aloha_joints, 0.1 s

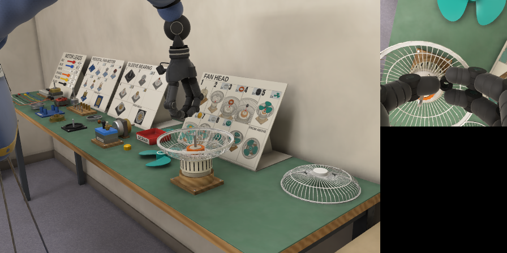R joints 126 48 -123 120 -74 16 125, 665 -297 193, 3 -1 -100, 84 54 2, 5, tips 0 -16 159, 15 11 160, -15 12 160. Torso joints 624. Base. Camera 278 -1352 490, 34 90 -28, 93 -37 -4
[2.207, 0.835, -2.149, 2.098, -1.294, 0.274, 2.184, 0.03, 0.000, -0.016, 0.159, 0.015, 0.011, 0.160, -0.015, 0.012, 0.160, 0.624, 0.000, 0.000, 0.000]

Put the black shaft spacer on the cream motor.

[2.228, 0.907, -2.196, 2.079, -1.317, 0.256, 2.085, 0.00, 0.000, -0.012, 0.157, 0.015, 0.010, 0.159, -0.015, 0.009, 0.158, 0.625, 0.000, 0.000, 0.000]
